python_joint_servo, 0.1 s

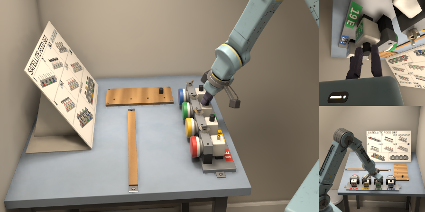R joints 4 30 0 125 5 0 -5, 549 -30 87, 42 -3 -91, 6 100 0, 19. Torso joints 512. Base. Camera -3 929 692, 53 -69 -49, -80 -61 -1
arm.servo_j([0.064, 0.517, 0.002, 2.180, 0.095, 0.006, -0.095])
arm.gripper.move(0.019)
torso.move(0.512)
base.move(0.000, 0.000, 0.000)

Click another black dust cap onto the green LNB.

arm.servo_j([0.068, 0.520, 0.006, 2.182, 0.096, 0.001, -0.094])
arm.gripper.move(0.030)
